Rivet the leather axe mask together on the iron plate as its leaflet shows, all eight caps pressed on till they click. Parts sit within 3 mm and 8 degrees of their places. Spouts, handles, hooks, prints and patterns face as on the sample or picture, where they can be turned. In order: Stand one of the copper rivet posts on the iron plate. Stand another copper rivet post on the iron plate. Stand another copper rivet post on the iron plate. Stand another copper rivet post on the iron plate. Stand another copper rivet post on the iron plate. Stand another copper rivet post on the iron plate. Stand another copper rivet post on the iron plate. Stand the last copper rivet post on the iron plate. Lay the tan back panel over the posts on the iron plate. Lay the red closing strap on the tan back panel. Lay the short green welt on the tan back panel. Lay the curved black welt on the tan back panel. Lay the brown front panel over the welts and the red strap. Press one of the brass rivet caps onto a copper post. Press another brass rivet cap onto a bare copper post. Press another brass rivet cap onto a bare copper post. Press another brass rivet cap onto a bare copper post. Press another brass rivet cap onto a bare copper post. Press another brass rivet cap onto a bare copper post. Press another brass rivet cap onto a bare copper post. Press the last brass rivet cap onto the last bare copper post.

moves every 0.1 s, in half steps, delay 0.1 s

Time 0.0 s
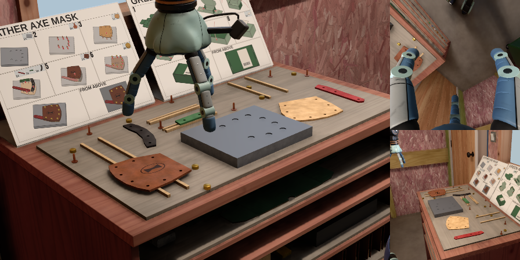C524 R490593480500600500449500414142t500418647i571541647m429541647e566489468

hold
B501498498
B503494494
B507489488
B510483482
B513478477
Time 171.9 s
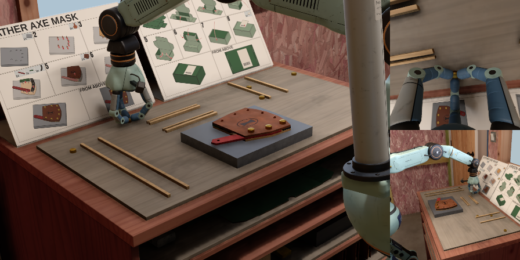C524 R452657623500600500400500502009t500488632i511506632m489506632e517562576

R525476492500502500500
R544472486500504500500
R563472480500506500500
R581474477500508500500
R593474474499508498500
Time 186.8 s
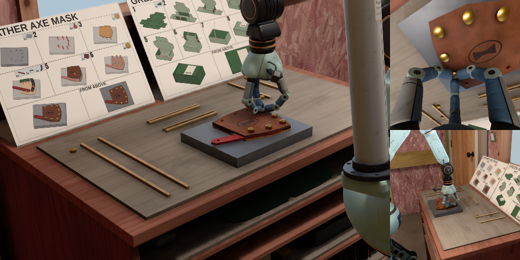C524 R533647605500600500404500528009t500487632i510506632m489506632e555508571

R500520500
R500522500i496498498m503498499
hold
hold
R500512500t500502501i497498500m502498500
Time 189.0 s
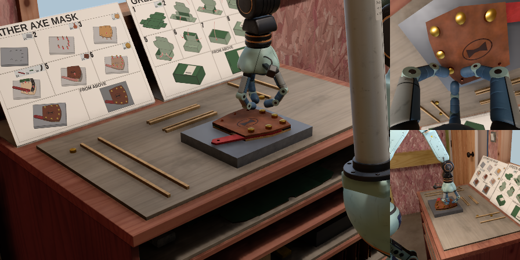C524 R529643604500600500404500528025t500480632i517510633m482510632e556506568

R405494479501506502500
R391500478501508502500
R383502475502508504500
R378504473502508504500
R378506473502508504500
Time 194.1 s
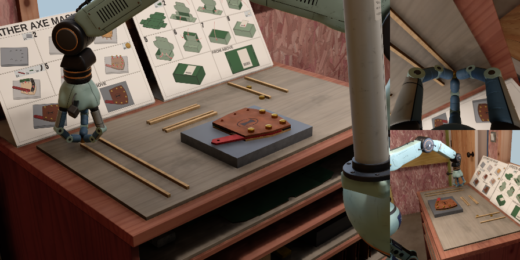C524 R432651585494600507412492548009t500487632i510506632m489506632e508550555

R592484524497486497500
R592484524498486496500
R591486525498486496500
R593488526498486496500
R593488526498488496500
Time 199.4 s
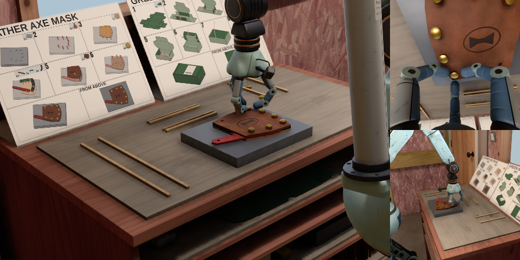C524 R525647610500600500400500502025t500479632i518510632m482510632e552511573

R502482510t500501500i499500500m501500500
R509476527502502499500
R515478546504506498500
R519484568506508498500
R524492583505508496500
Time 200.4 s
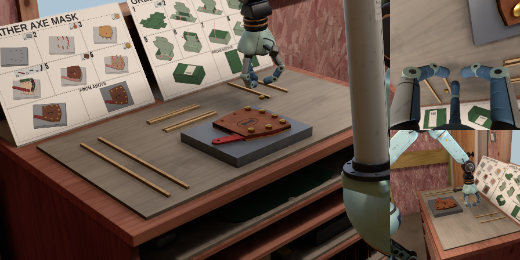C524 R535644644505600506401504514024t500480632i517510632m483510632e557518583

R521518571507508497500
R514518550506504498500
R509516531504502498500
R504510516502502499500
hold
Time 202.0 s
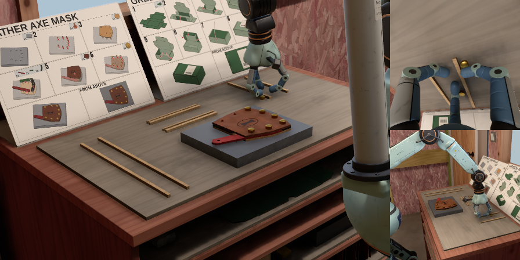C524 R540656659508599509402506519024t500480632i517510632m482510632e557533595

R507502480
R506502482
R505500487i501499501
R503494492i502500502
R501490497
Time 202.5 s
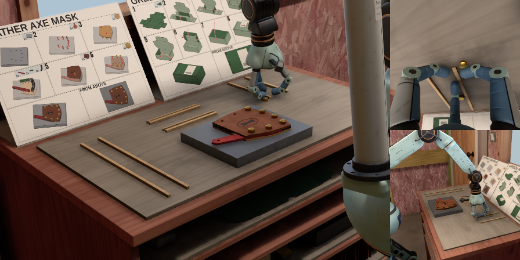C524 R541656655508599510402506519024t500480632i516510632m482510632e557530593

R500492500
Ri500500499
Ri500500499
hold
R500498500
R499490498498498501500
R498484494497496503500
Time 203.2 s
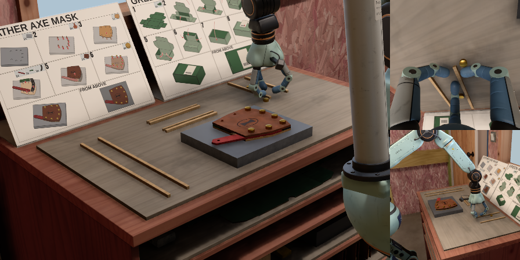C524 R542654654508599509402506519024t500480632i517510632m482510632e557529593

R495480489495490504500
R493480483493486505500
R492486480492484506500
R493492479490484506500
R496498484492486506500
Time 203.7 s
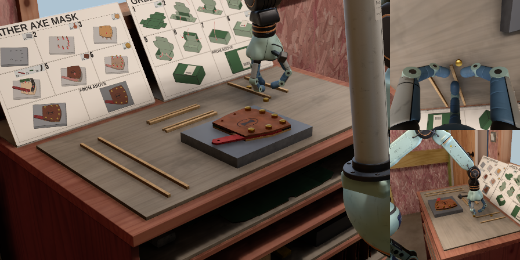C524 R540650651503600505400503509024t500480632i517510632m482510632e559525591

R495504489495490504500
R498504494496496502500
R499502498
hold
hold
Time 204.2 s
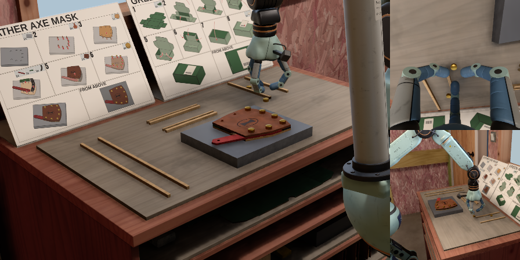C524 R539650648500600500400500502024t500480632i517510632m482510632e559525591

R503514501
R503526501
R503528501
R500524500
R500520500
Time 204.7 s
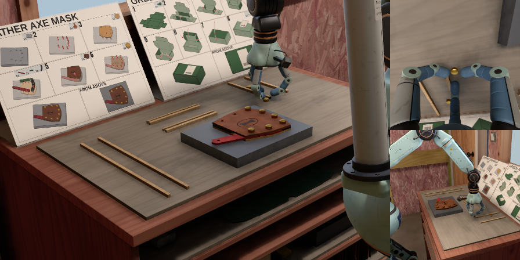C524 R540655648500600500400500502024t500480632i517510632m482510632e559528592

R500512500
R502506499
hold
hold
Rt500505500i496498500m504498500
hold
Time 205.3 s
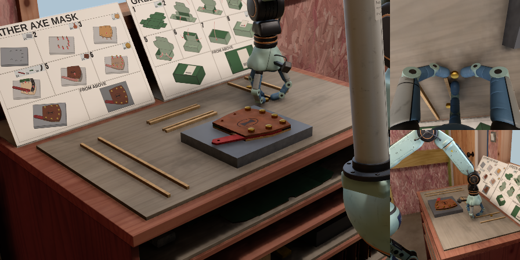C524 R540657648500600500400500502024t500480632i517510632m482510632e558530593

Ri496498500m504498500
Rt500504500i496498500m504497500
Ri496498500m504497500
Rt500504500i496498500m504497500
Rt500501500i496497500m502499500
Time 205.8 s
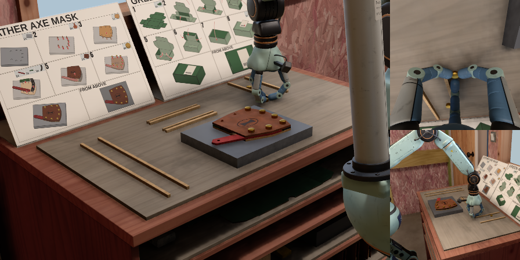C524 R540657648500600500400500502012t500487632i512507632m488507633e558530593

Rt500501499i498499498m502499498
Rt500503497i496497496m505497496
hold
Rt500503499i497498498m504498498
Rt500502500i498498499m503498499
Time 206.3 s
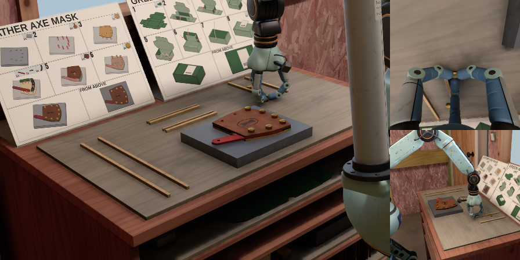C524 R540657648500600500400500502009t500487632i511506632m489506632e558530593

hold
Rt500502499i497498498m503498498
Rt500503498m504497497
Ri496497497
R497498499
R496494495
R493484488
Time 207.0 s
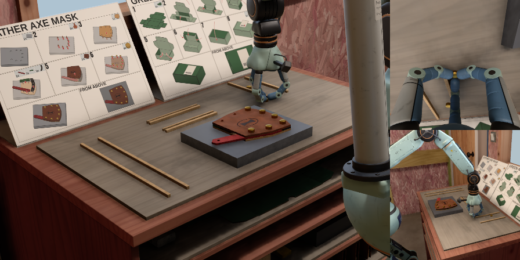C524 R539657648500600500400500502009t500488632i511506632m489506632e558529593

R488478477
R479472459
R472470442
R466470434
R465472432
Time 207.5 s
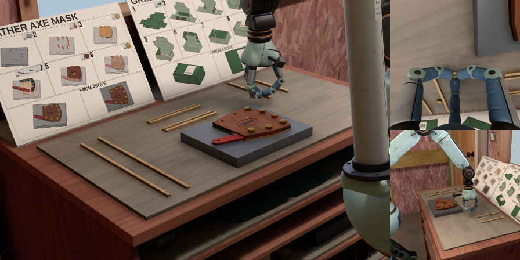C524 R534650637500600501400500502009t500488632i511506632m489506632e557522587

R465474430
R462476429
R462478429
R464480428
R465484432
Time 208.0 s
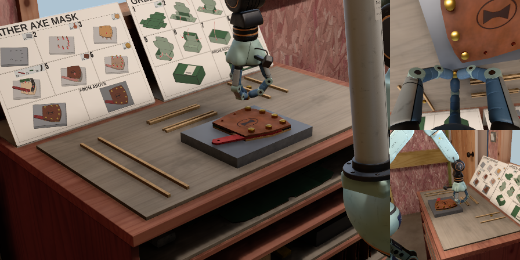C524 R524643618500600501400500502009t500488632i511506632m489506632e553513575

R468488438
R473496451
R482502466
R491502484
Rm503496498
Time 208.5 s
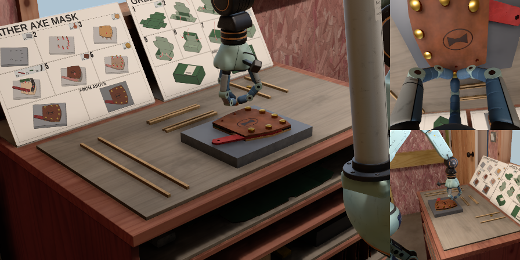C524 R517642605501600501400501502009t500488632i511506632m489506632e550508567

hold
hold
R500510500
R500520500
R500520500
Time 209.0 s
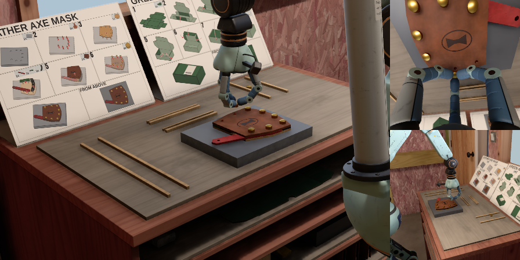C524 R517643605500600500400500502009t500487632i510506632m489506633e550509567

R500516500
R500512500
R500508500
R500506500
hold
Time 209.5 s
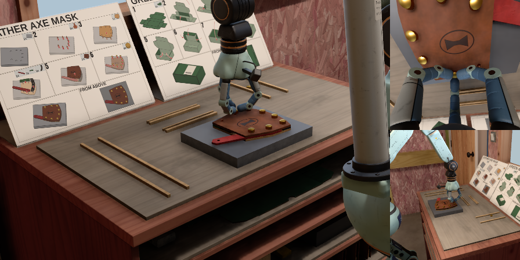C524 R517647605500600500400500502009t500487632i510506632m489506633e548511569

R500502500
hold
hold
R500508500
R500516500
R499520498i497497498
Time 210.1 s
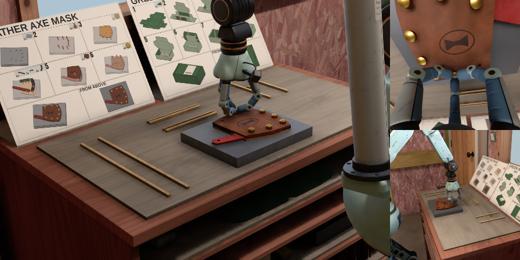C524 R517647605500600500400500502009t500487632i510506632m489506632e548512570

R499522498i496498498m505498498
R500522500
hold
R500520500
hold
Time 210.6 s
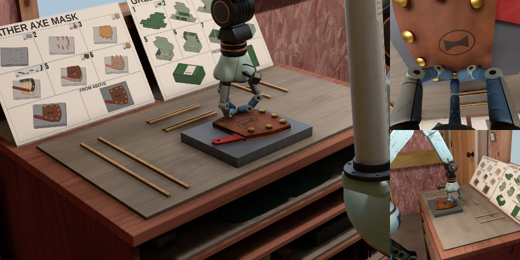C524 R517648605500600501400500502009t500487630i511507630m489506631e547512570

R500518500t500502500i497498499m504498499
R500512500t500501500i499499500m501499500
R500504500t500499500i501500500m499500500
R500502500t500497500i503502500m497502500
R500500500t500494500i505503500m495503500
R500496500
R500494500t500496501i504502501m496502501
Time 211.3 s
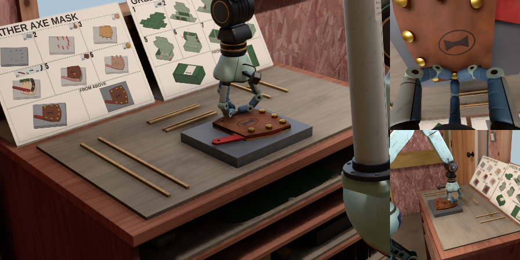C524 R517648605500600500400500502015t500484630i513508630m487507630e548512570

Ri503502502m497502502
Rt500498502
Ri502501501
hold
hold
R502492504
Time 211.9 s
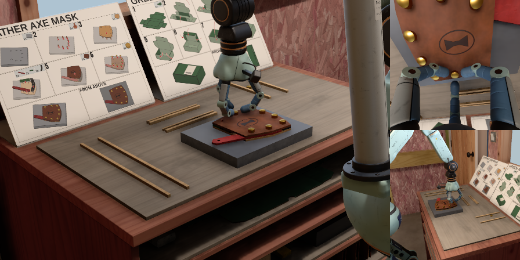C524 R517647605500600500400500502025t500479633i518511632m482510632e548512570

R503482512501498502500t500501500m501500500
R504478531503496501500i499499500
R507480549503496503500
R509486570505496502500
R514490585506494504500
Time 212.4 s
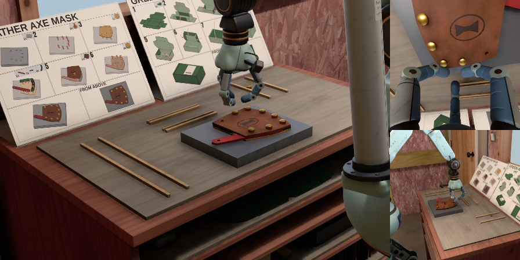C524 R518643613499600502400499500024t500480633i517510632m483510632e551510570

R516496595506494504500
R517500597508494503500
R517504597509494505500
R517506599509492505500
R517508599509492505500
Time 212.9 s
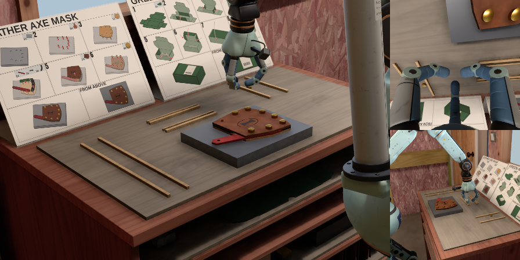C524 R523642639494600508400495493023t500480633i517510632m483510632e554517580

R515510598509494505500
R515514598509494505500
R516516595509494505500
R515516587509494505500
R513516573506494504500
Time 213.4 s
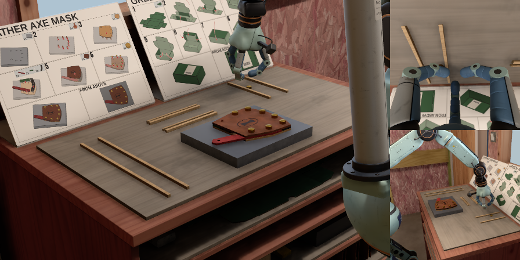C524 R527646666489598514401491487023t500480633i517510632m483510632e557529592

R509516553505496502500
R506514534
R501508517503500501500
hold
hold
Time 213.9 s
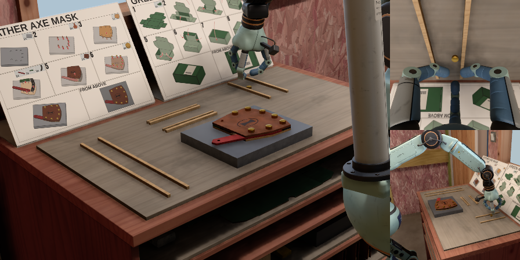C524 R528649677487598516402490484023t500480633i517510632m483510632e559538599

hold
R499512498t500505500i496498500m504497500
R499524498
R500528500
R500524500t500504500i496498500m504498500
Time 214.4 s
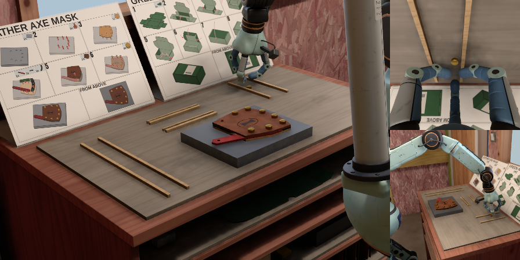C524 R528652676487598516402490484016t500484633i514508632m486508632e559539599

R500520500t500504500i496498500m504498500
R500514500t500504500i496498500m504498500
R501506497t500500499i500499500m501500500
R504502494t500502498i497498498m504498498
R509502490t500503498i496497497m504497497
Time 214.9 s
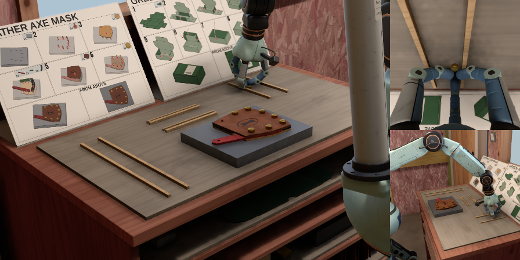C524 R529656676487598516402490484007t500488632i510506632m490506632e558542600

R514504486m504497497
R516502480i498499499m502499499
R518502475t500500501i500500501m500500501
R522502474
R525502472m501500500
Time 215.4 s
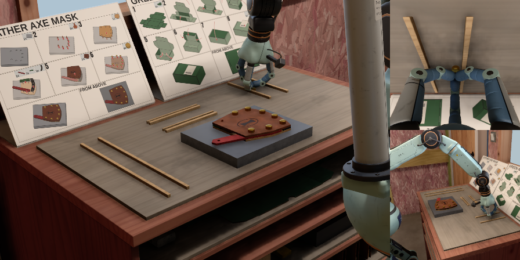C524 R532656671487598517402490484001t500491631i507505630m493504631e559538599

R526502470t500501500i499499500m502499499
R526502468
R526502468i498498499m503498498
R527502467t500502499
R526502470
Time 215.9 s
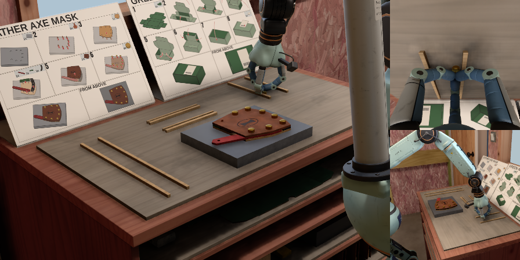C524 R539656663487598517402490484000t500492631i507505630m493504631e562531596

R524502470
R523502473
R520502476
R518504480
R514502481
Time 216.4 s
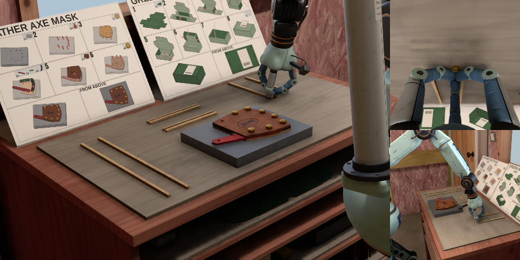C524 R545656655487598517402490484000t500492631i506505630m493504631e565526594

R510502487t500501500
R504502494
R501496497t500498500i501500500m500500499
R500488500t500492502i507503502m494504501
Rt500489502i510505502m490506501
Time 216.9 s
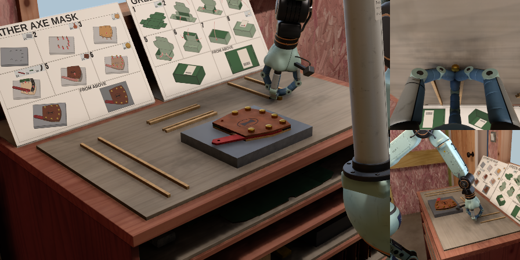C524 R547656653487598516402490484001t500491631i507504631m493504631e566525593

Rt500490502i509505502
hold
Rt500498500
R500498500
R501492497497500499500
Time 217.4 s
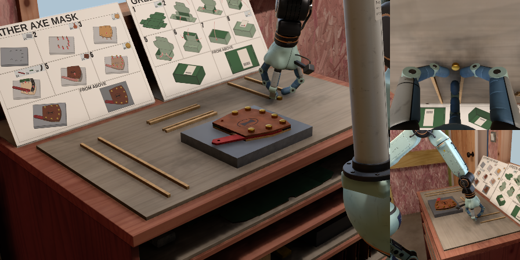C524 R547655653487598516402490484023t500480633i517510633m483510632e566524592

R503486497494500496500
R503482497491502493500
R504482494487504490500
R506486493486504488500
R508490492486504488500
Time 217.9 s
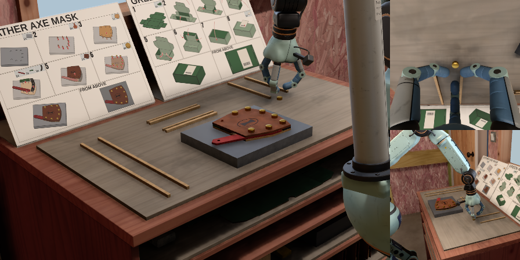C524 R548651652493599509401494486023t500480633i517510633m483510632e566523591

R506494493487504490500
R505500496490502491500
R502502499
hold
hold
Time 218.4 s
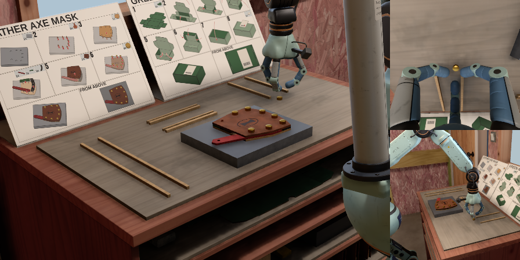C524 R550650650500600501401500488023t500480633i517510633m483510632e564524592

R497504499
R494508500
R494516502
R498520501
R500522500
R500522500
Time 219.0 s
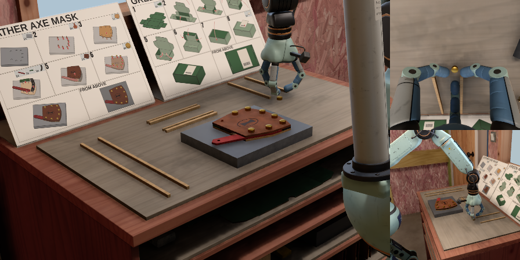C524 R549653650500600501401500488023t500480633i517510633m483510632e563526593

R500520500
R500512500
R500506500
hold
hold
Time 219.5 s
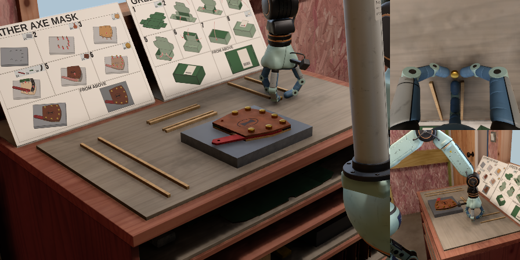C524 R549657650500600501401500488023t500480633i517510633m483510632e563529595

Rt500506500i495497500m504498500
hold
Rt500506500m504498500
Rt500504500i495497500m504498500
Rt500504500i495497500m504498500
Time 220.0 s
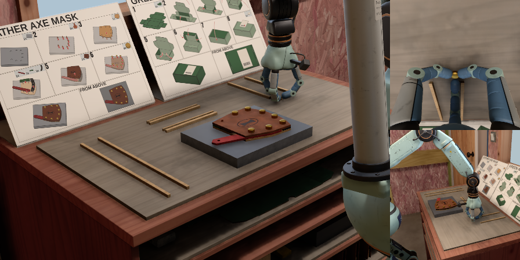C524 R549657650500600501401500488013t500486633i512507633m487508632e563529595

Rt500499500i499500500m504497501
Rt500501499i498499498m501499499
Rt500503497i495497495m504498496
hold
Ri496498497
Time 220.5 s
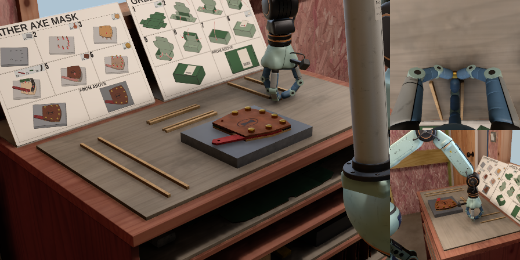C524 R549657650500600501401500488009t500487632i511506632m489507632e563529595

Rt500502499i497498498m503498498
hold
Rt500503499i496497498m504498498
hold
R499498498
R498492496m504498497
R494482490t500502499i497498498m503498498
R485474480
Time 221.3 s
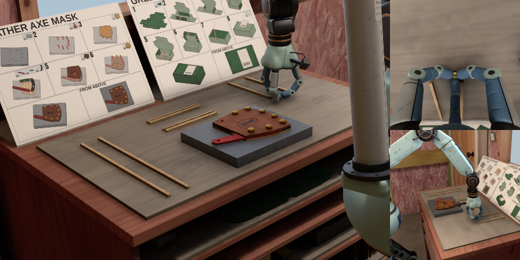C524 R549656650500600501401500488009t500488632i510506633m489507632e563528594

R472470464i498498499
R461468449
R453468433
R444470422498500501500
R439474417
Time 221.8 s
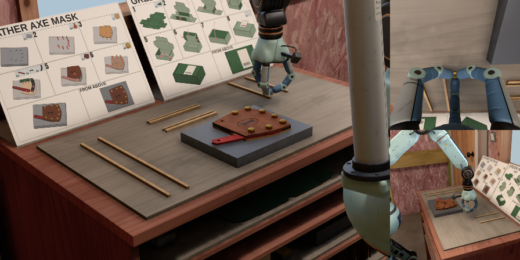C524 R541648639500600501401501488009t500488633i510506633m489507632e560519586

R439480417i497498497
R439482415t500503498m504498497
R438484413i497498498
R441486414t500502499i498498499m503498498
R441490416i497498498
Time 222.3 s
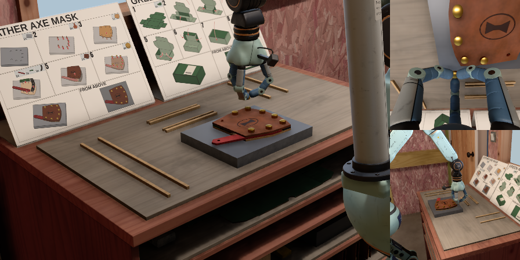C524 R524643616500600501401500488009t500488632i510506632m489507632e553511572

R445494425
R452498438t500502498m503498497
R467502453i498498499m503498498
R480506472t500502499
R490504487
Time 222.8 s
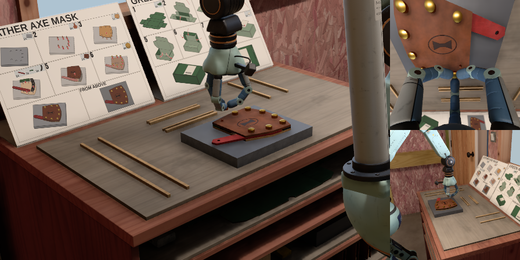C524 R511641597500600501401500488009t500487632i510506633m488506632e547508563

hold
R500500500
hold
R500502500
R500510500
R500516500
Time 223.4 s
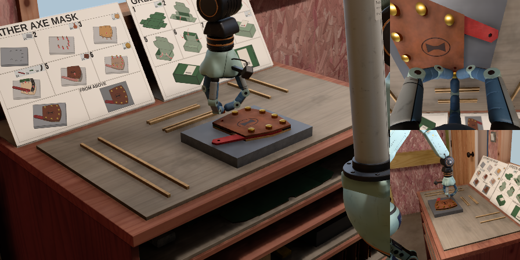C524 R509642595500600500401500488009t500487633i510506633m489506632e547508563

R498516501
R498514501
R500512500
R500508500
R500506500
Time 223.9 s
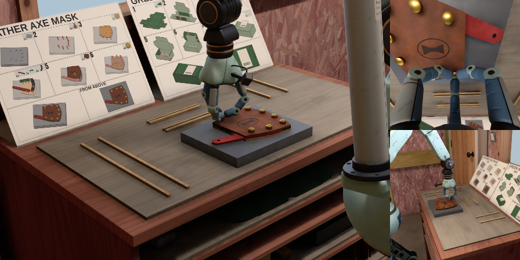C524 R509646595500600500401500488009t500487633i510506633m489506632e545510565

R500506500
hold
hold
R500508500
R500516500
